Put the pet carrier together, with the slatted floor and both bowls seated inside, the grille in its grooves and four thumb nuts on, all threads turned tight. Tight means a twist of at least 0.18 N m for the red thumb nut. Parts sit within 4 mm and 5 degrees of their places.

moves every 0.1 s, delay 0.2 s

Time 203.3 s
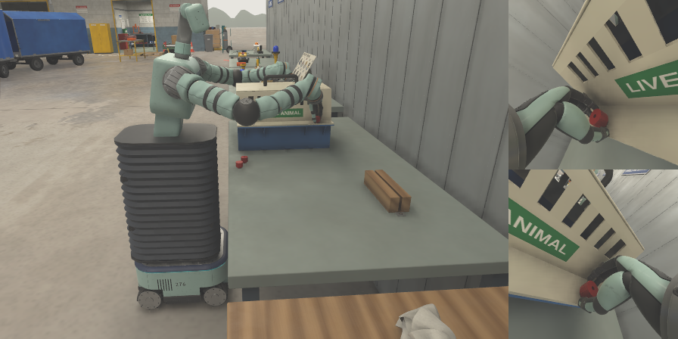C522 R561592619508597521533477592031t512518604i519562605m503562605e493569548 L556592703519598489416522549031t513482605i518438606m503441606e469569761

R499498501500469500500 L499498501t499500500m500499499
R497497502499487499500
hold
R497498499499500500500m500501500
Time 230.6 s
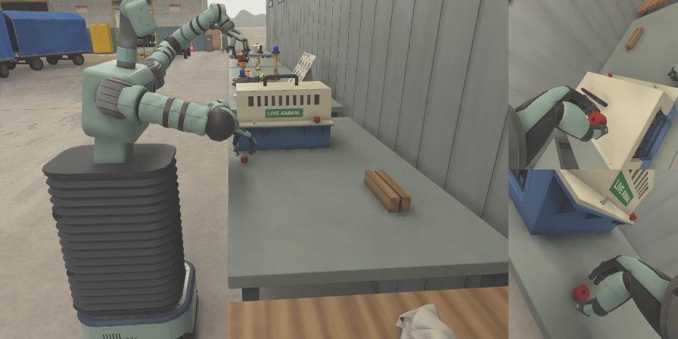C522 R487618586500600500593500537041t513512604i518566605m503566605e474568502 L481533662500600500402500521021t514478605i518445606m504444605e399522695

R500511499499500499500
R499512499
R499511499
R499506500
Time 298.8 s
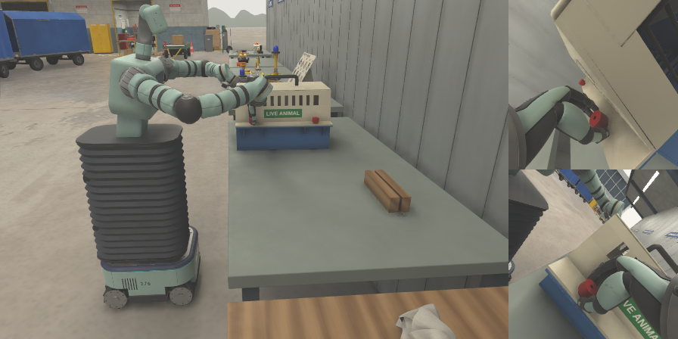C522 R496592614497597524485476596031t513517604i518561605m503561605e445564540 L493592698524597499403524505031t513483604i518439605m503439605e426556767

R498498500 L499498499
R498498500
hold
hold
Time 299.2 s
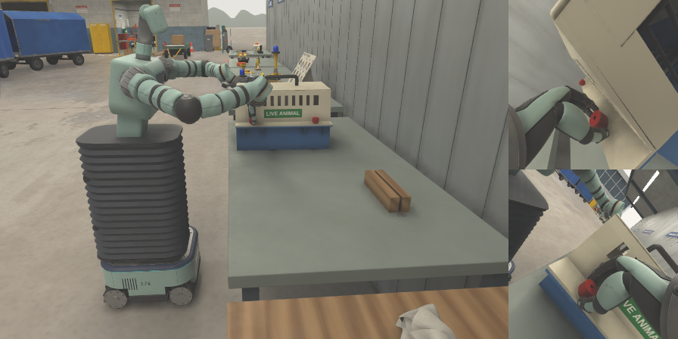C522 R496592614497597523485476596031t513517604i518561605m503561605e445564540 L493592698524597499403524505031t513483604i518439605m503439605e426556767

Rt500503500i500496500m500496500 Lt500497500i500503500m500503500
R498498500t500505500i500495500m500495500 Lt500495500i500505500m500505500
Ri500495500m500495500 L498499501
R498498500500501500500t500504500m500495500 Lt500501500i500505500m500505500
Rt500499500i499500500m500497500 Li500500499m500505500
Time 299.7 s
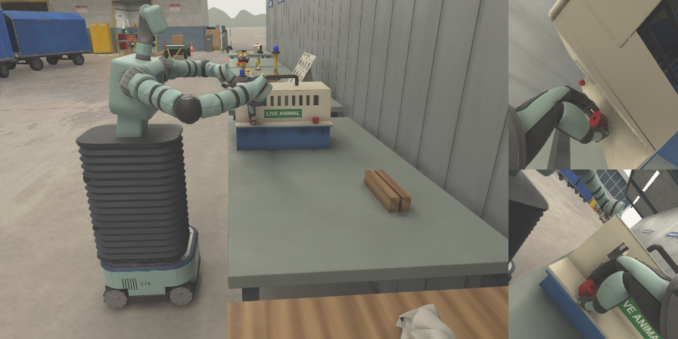C522 R496592614497597523485476596026t513519604i518559605m503558605e445564540 L493592698524597499403524505027t513481604i518441605m503441605e426556767

Rt501505499i499495499m500498499 L499499500500501500500t500495499i500504499m500501500
R499498501500501500500t501510498i499492498m500497498 L498499500500502500500t501488497i499507498m500502498
R499498500500506500500t501511498i500492498 L498498500500505500500t501484496i499510498m501504498
R498499500500526500500i500492498m500496499 L499499501500521500500t500488497i499509498
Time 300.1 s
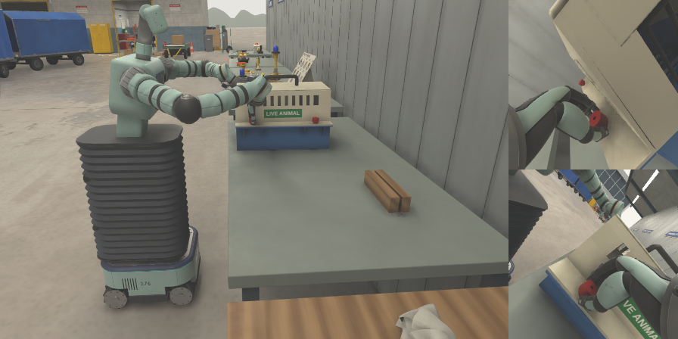C522 R495592614497597523485476596024t513520604i517558606m503556606e444564539 L493592698524597498403524506024t513480604i518443605m503444606e426556767

R497499500499546500500 L499499502500536500500
R497499501500550500500t501511497 L498499502500540499500t501488497i500509497
R497499501501546500500t502512497i499490498 L499499502500537499500t501487497i500510497m500505498
R497499502501544500500t503515496i499489497m501495498e495492495 L501499502500535500500t501489497i500511497m500506498
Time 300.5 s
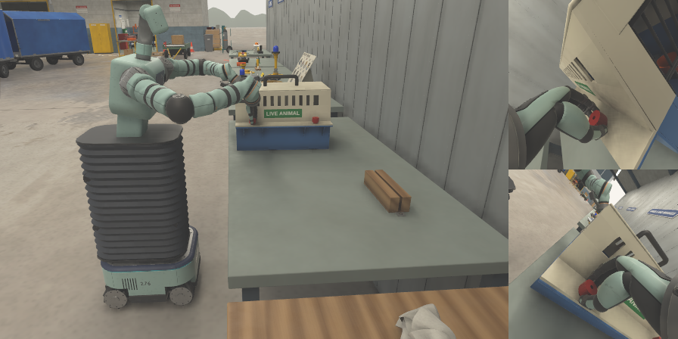C522 R495592614505598521523478595022t512522604i518557606m503555605e437561532 L492592698521597492409523534022t513478604i517443605m504444605e420554771

R497500503501544499500e506513506 L501499502500535500500
R498499502501544499500 L501498501500534499500
R499498502501529499500m500494498 L500498500499523499500
R500498502500511499500
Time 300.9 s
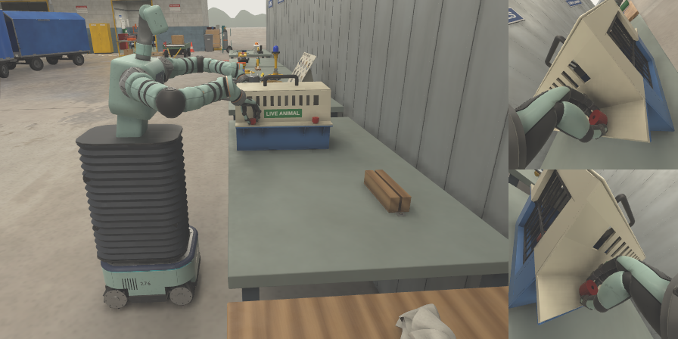C522 R495592614518597514578477559021t511522604i518557606m503556605e434557529 L492592699514597482441523577021t514477604i518443605m503444605e418551773

R499498501
hold
Rt504512497i500492498m500496499 Lt499490498i499508498m500503499
Rt502505499i500497499m500499499 Lt499496499i500503499m500501499
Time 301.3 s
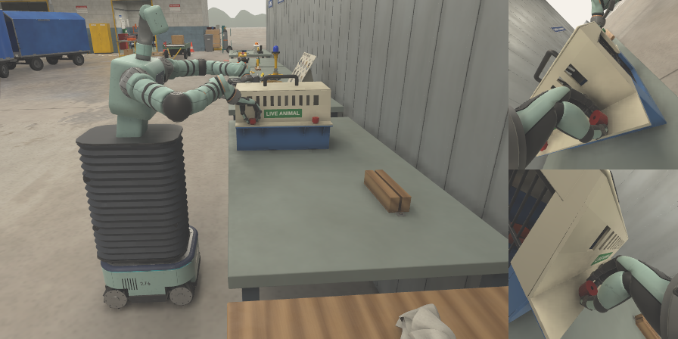C522 R495592614522597510590476536021t510521604i518556605m503555605e437560532 L493592698511597479457524587021t514478604i518444605m503445605e420555771

R499498500499498500500t500499500i500501500m500501500 L499498500500499500500t500501500i500499500m500499500
R499498500499494500500t500499500m500501500 L498498500499495500500i500499500m500499500
R499499500500488500500t500498500i500502500m500502500 L498499500499489500500t500501500i500498500m500498500
R499500499500475500500t500498500i500502500m500503500 L498499500501479500500t500502500i500498500m500497500
R499500498500462500500t500496500i500504500m500504500e489492491 L498499499501470500500i500498500
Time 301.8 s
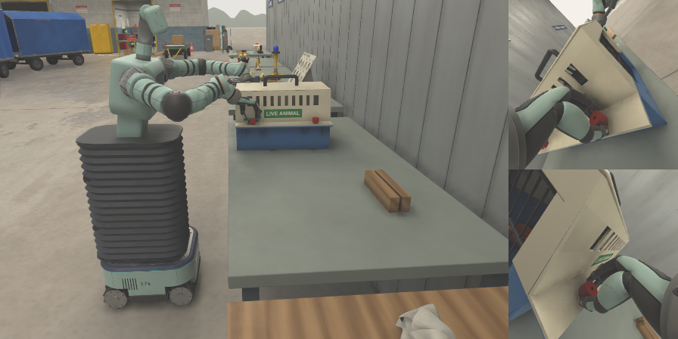C522 R495592614521597510588476540025t510519604i518557606m503556605e437560531 L493592698512597479454524586024t514480604i518442605m503443605e420554771

R500499497500457500500t500497500 L497498498500467500500t500501500
R502498497500457500500t501499500m500503500 L498498498499466500500m500499500
R503497498501455500500t502500500 L499498499499465500500m500499500
R501497500501451500500 L500498499499462500500
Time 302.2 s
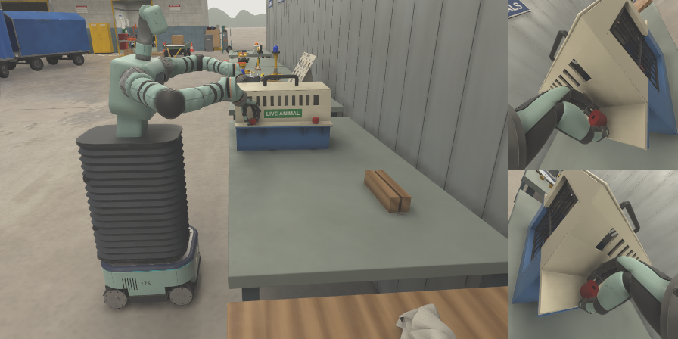C522 R495592614514597518558477578031t510516604i518561606m503560606e433556528 L492592698518597486424523561029t514481604i519440605m503440605e417548773

R500497501501452500500 L500498498499463499500
R499498501501470500500m501500500 L500498499500477499500t499501500
Rt501501500
Li499500500
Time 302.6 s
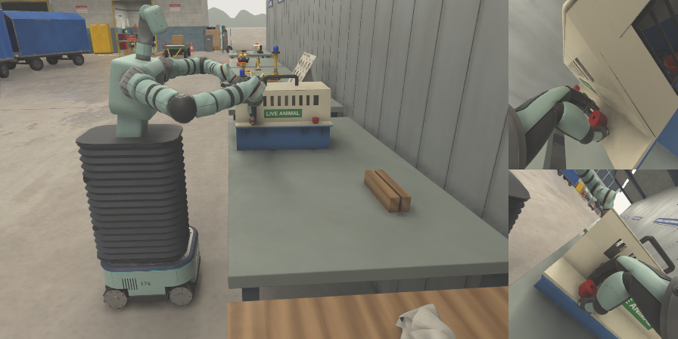C522 R496592614498597524494476597033t512516604i518561606m503562606e443563537 L492592698524597496404524512029t514481604i519439605m503439605e424553769

hold
L499498500500500500500
R500499500500500500500
R500500500
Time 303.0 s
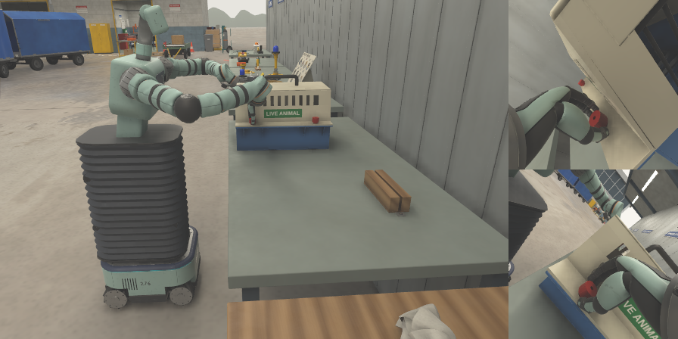C522 R495592614496597524485476596032t512517604i518561606m504562606e444563539 L492592698524597498403524506030t513482604i518439605m503439605e426553767

hold
R499499500
hold
hold
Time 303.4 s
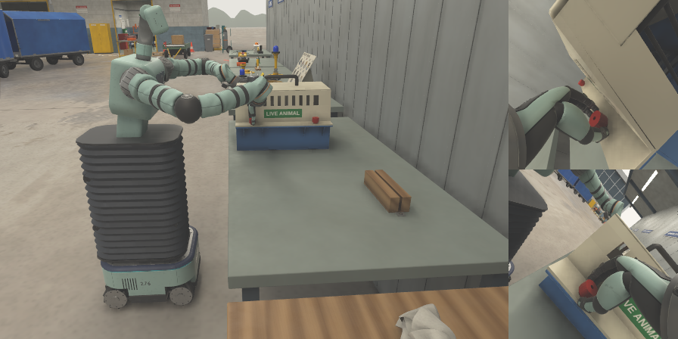C522 R496592614496597524485476596032t513517604i518561606m504562606e445563539 L493592698524597498403524506030t513482604i518439605m503439605e426553767

Rt500503500i500496500m500496500 L499499500t499498500i500503500m500503500
R499498501t500505500i500494500m500494500 Lt499496500i500505500m500505500
Ri500494500 Li500505500
R498498500t500499500i500494500m500494500 Lt500496500i500505500m500505500
R498498500500501500500i500499500m500494500 Lt500501500i500501500m501500500
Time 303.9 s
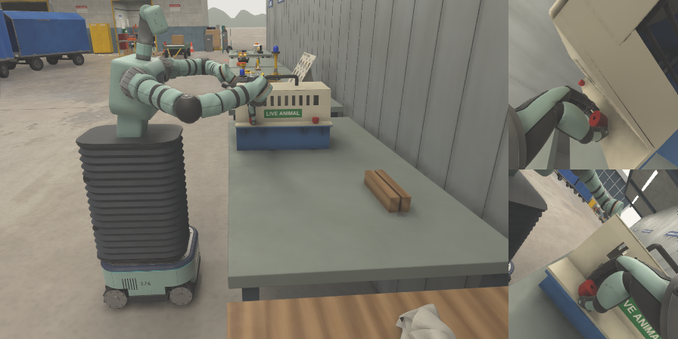C522 R496592614496597524485476596025t513519604i518558606m504558606e445563539 L493592698524597498403524506025t513480604i518442605m503443605e426553767

Rt500502500i500497499m500499500 L499499500500501500500t501495499i500504499m501501499
R498498499500502500500t501509499i500494498m500499499 L498499500500502500500t501489497i500508497m500503498
R498498499500505500500t501514497i499491497m500498498 L498499500500506500500t501485496i500510497m500505498
R498499500500521499500t501514497i499490498m500496498 L498500501500524500500
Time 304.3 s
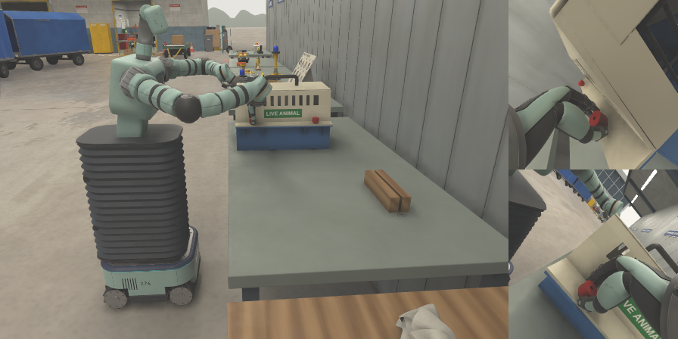C522 R495592614496597524487476596024t512519605i518556606m504555606e444563539 L493592698524597498403524507023t513479604i518443606m504444605e426553767

R498499500499537499500t501511497i499492498 L498500502501542501500e478482515
R497498500500538500500i499491498 L498499502500545500500i499510497m500505499
R498498500501534500500t502512497i499490497 L500499502499540499500t501489497
R499498501500532499500t503514496i499489496m500495498 L502499502499535499500m501506498e502506499
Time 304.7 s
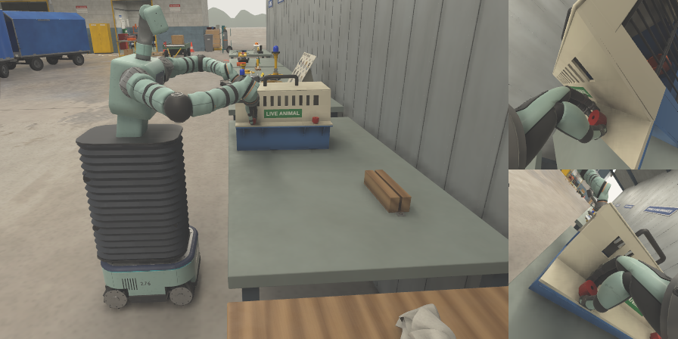C522 R495592614506597522524477594021t512521604i518555606m504555605e438561533 L492593698519598490415522547021t513477604i518443605m503443605e419549772

R498499501500535500500 L502498502499523499500
R498499502500540500500 L501498501499509499500
R499497502501531499500
R499497501501515498500
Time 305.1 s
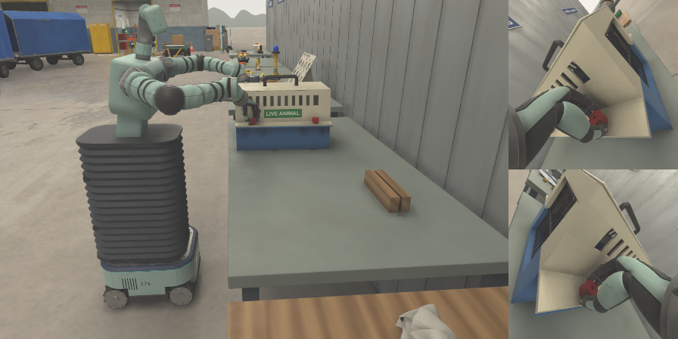C522 R495592614516597516568478570021t512522604i518555605m503555605e433554528 L492592698514597481442524578021t515478604i518443605m504445605e418549772

hold
Lt497487497m500504499
Rt503510498i500492498m500497499
hold
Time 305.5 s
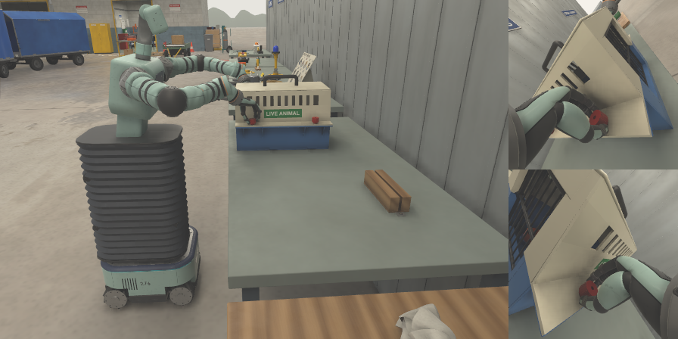C522 R495592614520597513581476554021t512521604i517555605m503555605e435555529 L492592698514597481442524578021t515478604i518444605m504445605e418549772

hold
R499496501
hold
Rt503511498
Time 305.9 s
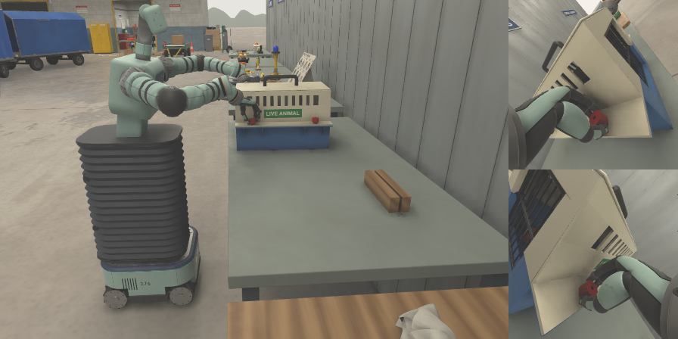C522 R495592614520597513581476554022t512521604i518555605m503555605e435555529 L492592698514597481442524578021t515478604i518444605m503445605e418549772

Rt503513497i499491498
Rt503515496i499490497m501496498
Rt503516496 L499499500
hold
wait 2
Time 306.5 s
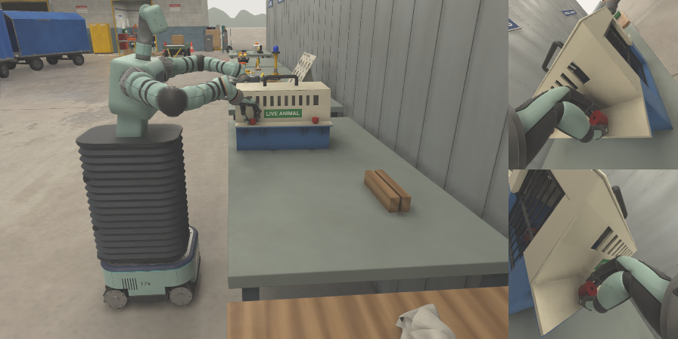C522 R495592614520597513581476554021t512520604i518554606m504555605e435555529 L492592698514597481442524578021t514478604i518444605m503445605e418549772

R498496500500499500500t503513497i499492498 Lt497488497i499508498m500503499
R498497500500498500500t501506499i500497499m500499499 L500498501500499500500t499495499i500503499m500501499
R498497500500494500500t500499500i500500499m500501500 L500498501500494500500t500501500i500499500m500499500
R498497500500488500500t500499500i500501500 L499499500500487500500t500501500i500499500m500499500
R499498500500479500500t500498500i500501500m500501500 L498499499500478500500t500502500i500499500m500498500
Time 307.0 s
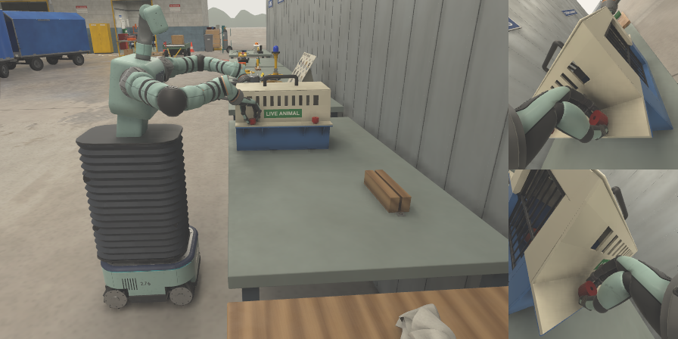C522 R495592614520597513580476555022t512520604i518555606m504555605e434555529 L492592698514597481442524578022t514479604i518444605m503445605e418549772

R499499499500472500500t500498500i500502500m500502500 L497500498500469500500t500502500i500498500m500497500e502505499
R500499498500468500500t500496500i500503500m500504500 L498499498500463500500t500502500i500498500
R501499498500463500500i500503500 L500498498500456500500
R501498499500457500500t500499500i500503500m500503500 L500497498499457499500
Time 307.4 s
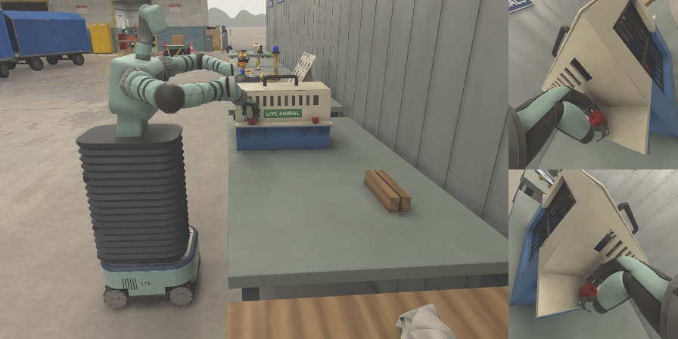C522 R495592614515597518560477576026t512518604i518557606m503557605e433552528 L492593698519597487420523555027t514481604i518441605m503442605e418547773

R501498499501455500500t500501500i500503500 L500497499499475498500m500498500
R500497501501460500500i500502500 L500498500500492499500t499500500
R498497502500477499500 Lt499500500
hold
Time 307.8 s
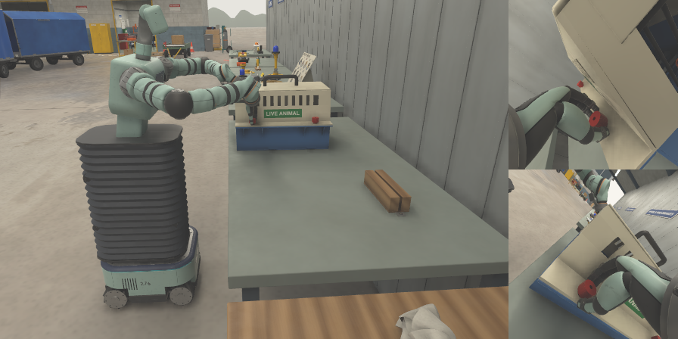C522 R496592613501597524505476597032t512516604i518561606m503561605e440559534 L493592698524597498403524506030t514482604i518440605m503441605e425552768

hold
hold
Rt501500500
hold
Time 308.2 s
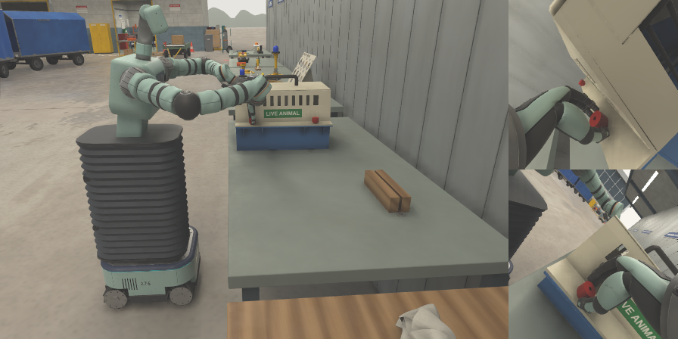C522 R495591614497597524485476596032t512516604i518562606m503561605e444561538 L493592698524597498403524505031t513483604i518440605m503439605e426552767

R499500500
hold
hold
Rt500501500i500498500m500499500 Lt499499500i499501500m500501500
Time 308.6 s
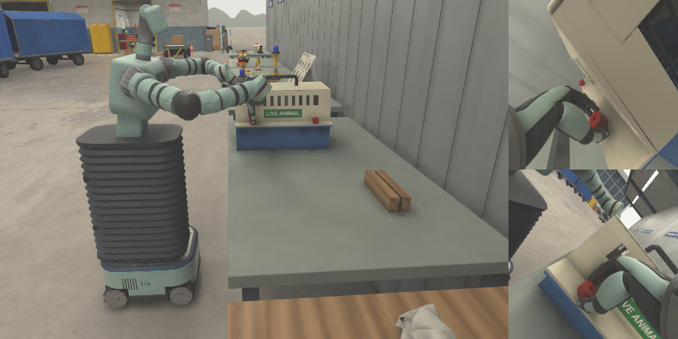C522 R495592614497597524485476596032t513516604i518562606m503561605e444561538 L493592698524597498403524505031t513483604i518440605m503439605e426553767

Rt500505500i500494500m500495500 Lt500495500i499505500m500504500
Ri500494500
Rt500505500i500494500m500495500 Lt500501500i500505500m500504500
Rt500499500i500498500m500495500 Lt500501500m500504500
Rm500495500 Li500501500m500504501
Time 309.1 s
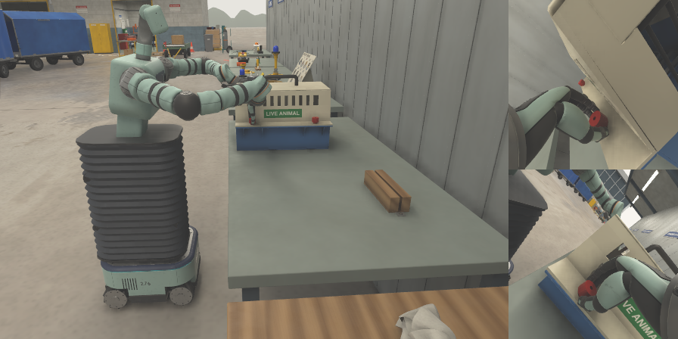C522 R495592614497597524485476596025t513520605i518558606m503558605e444561538 L493592698524597498403524505026t513481605i517443605m503442605e426553767

Rt500507498i499493498m500498499 Lm500505500
Rt501517496i499488497m500497498 Lt500497500i500503500m500500499
Rt501519495i499487496m500496497 Lt500488497i500509497m500502498
R499499500t501517496 Lt501480494i500514495m501505497
Rm501495498 Lt502476493i499516494m501508497
R498499501500507501500t501517495i500487495 L498498500501508500500t502478493
R497499501500518501500t501518495i500487496 L498498500501518500500
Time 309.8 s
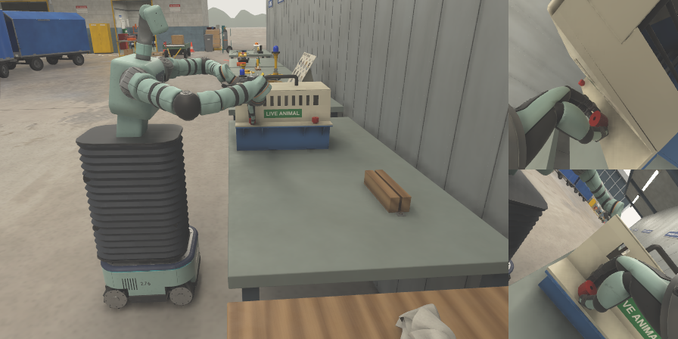C522 R495592614497597524485476596021t513522604i518556606m503555605e444561538 L493592698524597498403524505023t513481604i518445605m503445605e426553767

R497499501500523500500t502520494i499486496m500494498 L498498501500523500500
R497499501500524500500t504522493i498485495m500493498 L498497501500525500500i500516494
R497499501501517500500t505523492 L499497500500518500500
R498499501501507500500 L499497500
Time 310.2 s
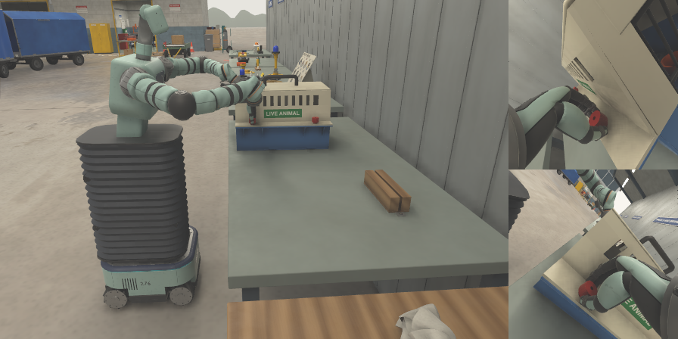C522 R495592614502597523507477597021t511521604i519554605m504555605e440559534 L492592698522597494406523526021t513479604i517445605m504446605e421551771

Rm500493497
hold
L498497500500501499500
R498499501500507500500 L498498500500508499500
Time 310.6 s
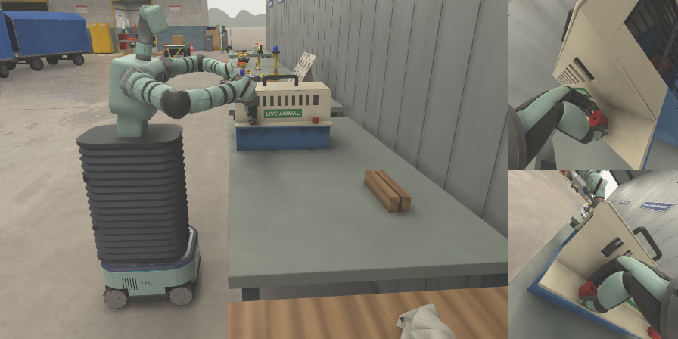C522 R495592614505597523522477595020t511521604i517554605m503555605e437557531 L493592698521597491412523541021t514479604i519445605m504446605e419549772

R498500501500517500500 L498498500500518500500
R497500501500522500500 L498498501500523500500
R497499501500523500500 L499498501500524500500
R498499501501516499500t506523493 L499497501500517500500
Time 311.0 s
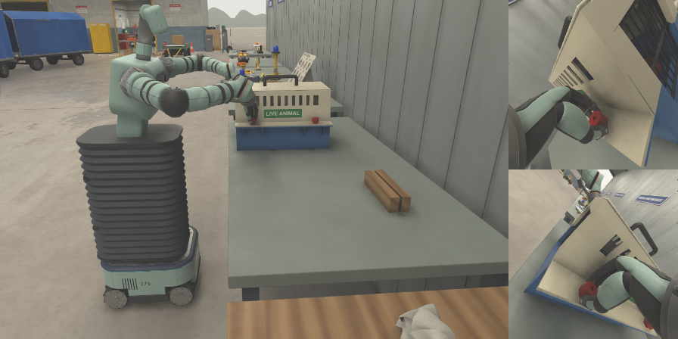C522 R495592614508597522534477591020t511521604i517554605m503555605e435555529 L492592698519597488418523552020t514479604i519445605m504446605e418548773

R498499501501507499500 L499497500499507499500
hold
L498497500500501500500t497479494i498517494
Rt508523492
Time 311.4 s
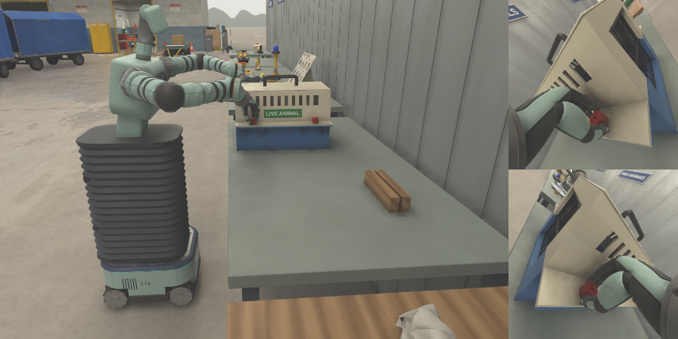C522 R495592614513597520554476581020t510522604i517554605m503555605e433551527 L493592698516597483433523570020t517479604i519445605m504447605e418547773

hold
Lt496479493
hold
hold
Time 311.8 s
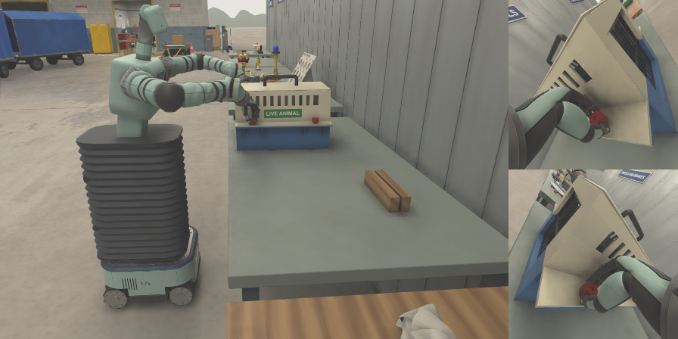C522 R495592614513597520554476581020t511522604i517554605m503555605e433551527 L493592698516597483433523571020t517479604i518445605m504447605e418547773

L498497500
Lt495479493
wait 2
R498499501500509500500 L498497501500510500500
R498500502500518501500 L499497501500518500500
R498500502500522500500 L499497501500513499500t494480493
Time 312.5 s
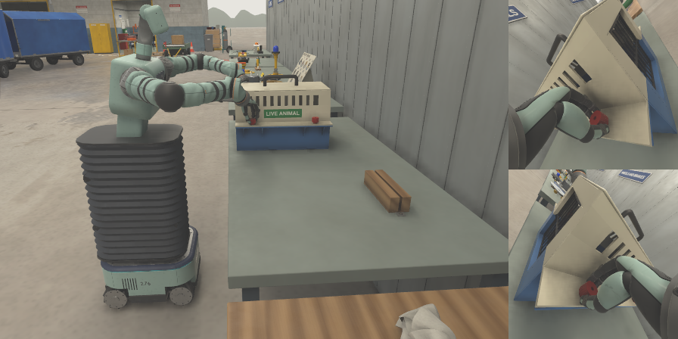C522 R495592614514597519556476580020t511522604i517555606m503555605e433551527 L493592698515597483435523572020t516479604i518445606m503447605e418547773

R498499502500521500500t508523492i500484494
R498499502500513500500
hold
hold
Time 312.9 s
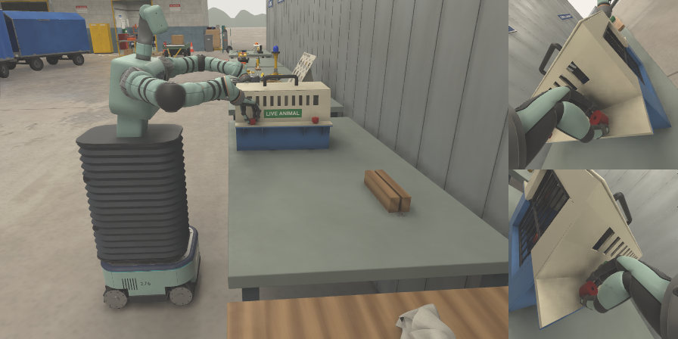C522 R495592614518597515577477560020t510522604i518554605m503556605e434552528 L493592698513597481446523581020t516479604i518445606m503447605e419549772

Rt510523492
R498499501500502500500 L498497501499502500500t493479493
R498499501500508500500 L499497501499509500500
R498499501500514500500 L499497500500515499500
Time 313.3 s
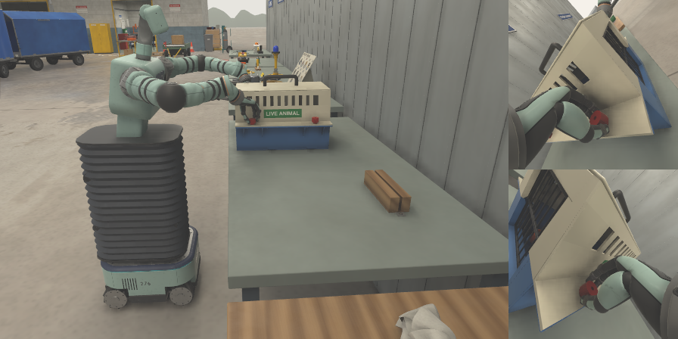C522 R495592614518597514578477559020t510522604i519554605m503556605e434552528 L493592698513597481446523581020t516479604i518445606m503447605e419549772

R499499502500517500500 L498497500500511499500
R499499502500516499500t511523492 L498497500t492480493
R498499501500510499500
hold
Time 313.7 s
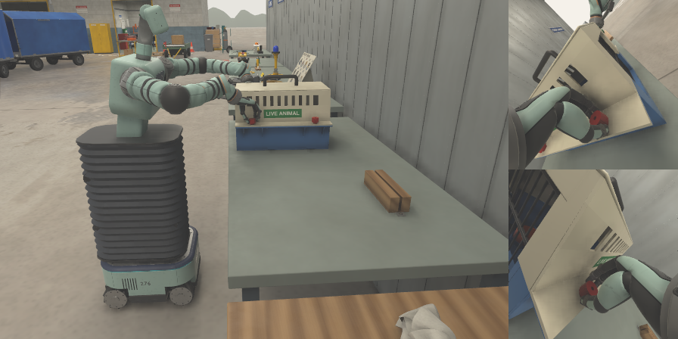C522 R495592614521597510588477542020t510522604i519554605m503556605e436554530 L493592698510597479459523588020t515479604i518445606m503447605e421552771

R499499501500502500500
Rt513523492
hold
R499499501500502500500 L499497500500500500500
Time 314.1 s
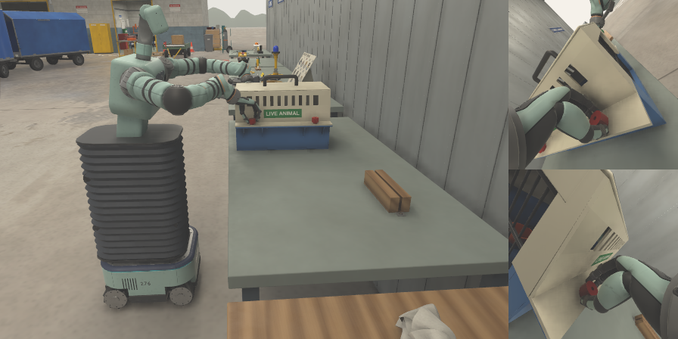C522 R495592615522597509590476537020t510522604i519554605m503556605e438555531 L492592698510597479459523588020t515479604i518445606m503447605e421552771

R499499501500509500500 L498497500500493500500
R499499501500516500500 L497497499500488499500t492479493
R499499502500512500500 L498497499500492499500
R499499501500505499500
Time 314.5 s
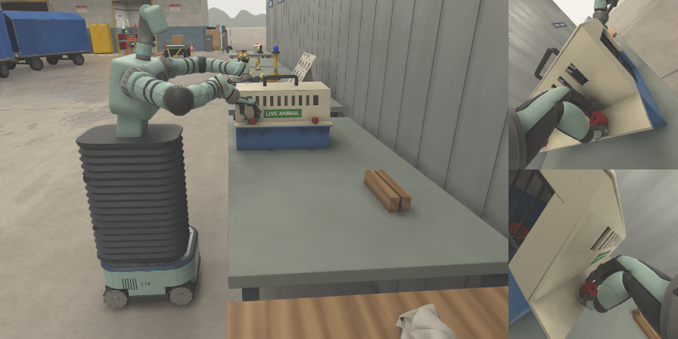C522 R495592614522597507593477529020t511522604i519554605m503556605e439555533 L492592698511597480452523584020t513479604i518445606m503447605e420551771

hold
Rt501517494i498486495m501490496
R498498498500501500500t492512495m501492497 L498497500
R498498498499506501500t491509497i499487496m501492498
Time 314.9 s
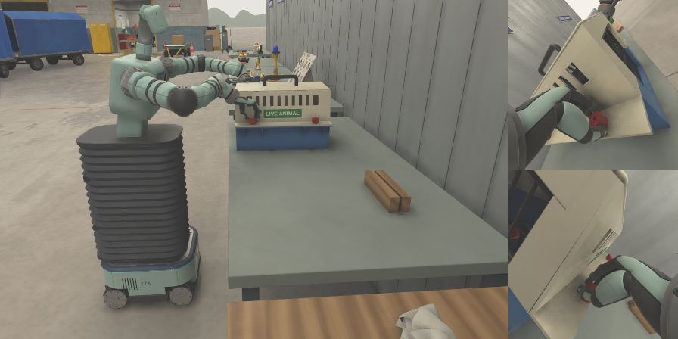C522 R495592615524597506595476522005t525534601i518551604m503555605e442557535 L492592698512597481448523582020t511479604i518446606m503447605e419549772

R498498498499510500500t491509497
R498498498500507500500i499487495 Lt497480493
R498499497500503500500
L499497500500500500500
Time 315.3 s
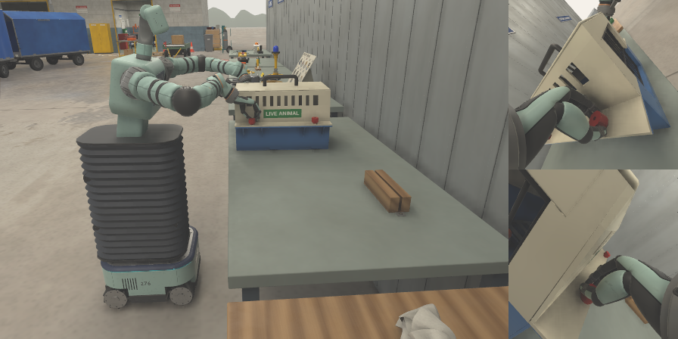C522 R495592616524597504596476513003t523535601i518549605m503554605e444557537 L492592698512597481448523582020t511479604i518445606m503446605e419549772

hold
hold
R498498499500500500500
hold
hold
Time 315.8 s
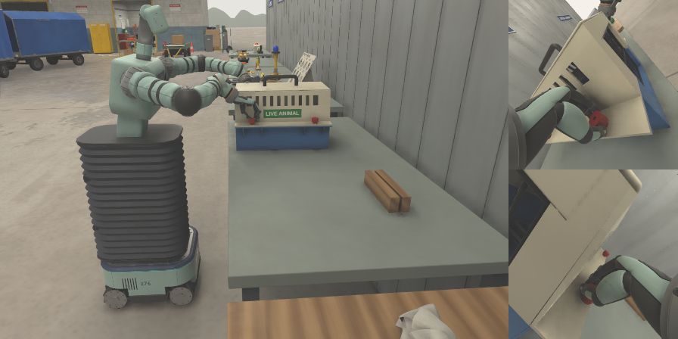C522 R495592616524597504596476512003t523535601i518549605m503554605e444557538 L492592698512597480447523582020t511479604i518445606m503446605e419549772

Lt498480494
R498498499500500500500
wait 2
L498497500
Rt496510496 Lt499479493
Rt496507497i500492497m500493497
Rt494496501i500502500m500499499
Rt492485503i500512501m500506499
Rt492482503i500514501m500507500
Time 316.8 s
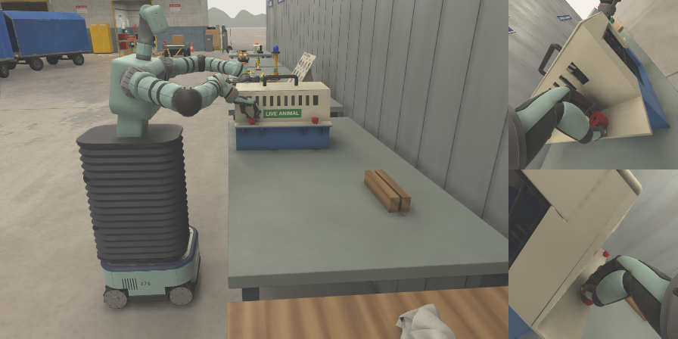C522 R495592616524597504596476512003t521535601i518547604m503554606e445558538 L492592698512597481447523582020t512479604i518445606m504446605e419549772

Rt491482503i500512501m501507500
Rt492487501i500505500m500504500 Lt500480494
Rt497496500m500501500
Rt500501500
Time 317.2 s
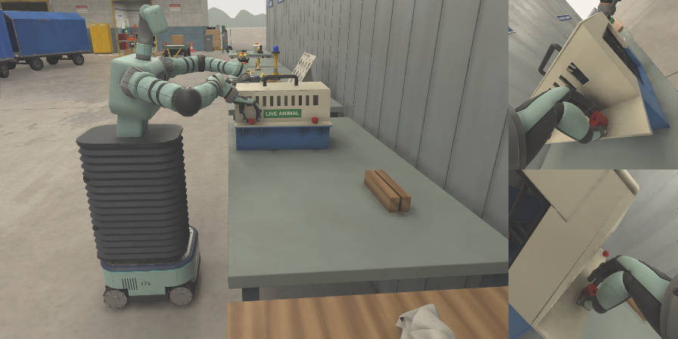C522 R495592616524597504596476512032t513517605i518562605m504562605e444557538 L492592698512597481447523582020t512479604i518445606m504446605e419549772

hold
Rt501502500
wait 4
R499498500499500500500
R498497500
hold
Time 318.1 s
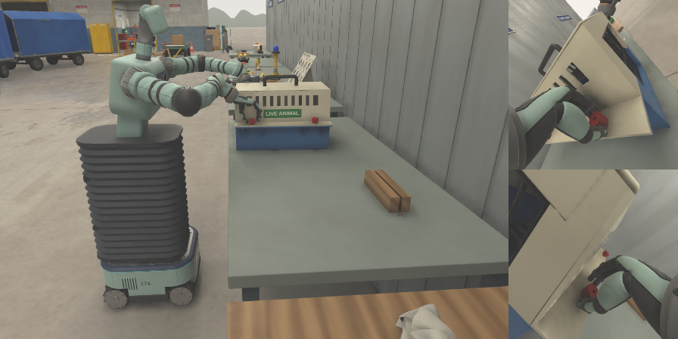C522 R495592616524597504596476512033t512516605i518562605m503562605e444557538 L492592698512597481447523582020t512479604i518445606m504446605e419549772

Lt501480493
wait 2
R498499498
R497500494
R497500494500499500500
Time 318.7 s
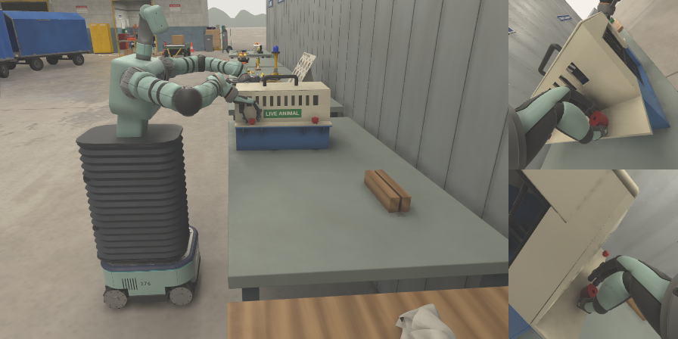C522 R495592616524597503596476512033t512516605i518562605m503562605e445557538 L492592698512597481447523582020t513479604i518445606m504446605e419549772

R497500496500498500500
R498499498500495500500
R498498499500490500500
R498499498500478501500
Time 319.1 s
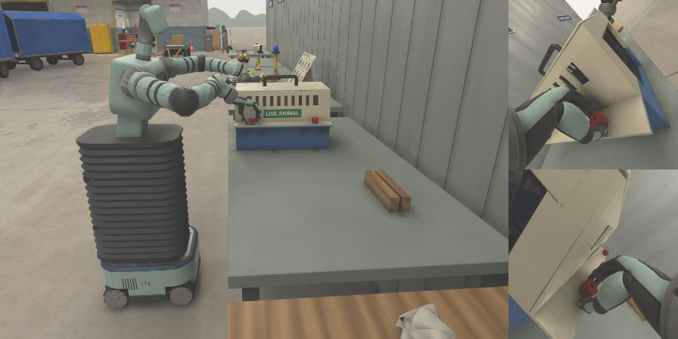C522 R494592614523597504596476514033t512516605i518562605m503562605e443557536 L492592698512597481447523582020t513479604i518445606m504446605e419549772

R498500498500463501500
R498499498500456500500
R499499497501457500500
R501498497501460500500
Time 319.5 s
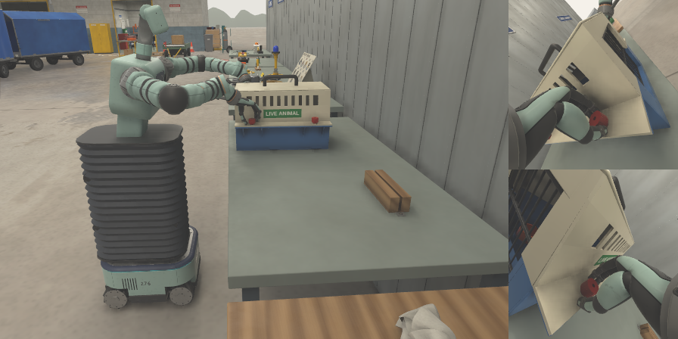C522 R494593614518598512582478553032t513518604i518562605m503562605e436554529 L492592698512597481447523582020t513479604i518445606m504446605e419549772

R502498498501459499500t499498500e508517506
R502498499501458499500
R499497500502472500500
R498497501502489500500
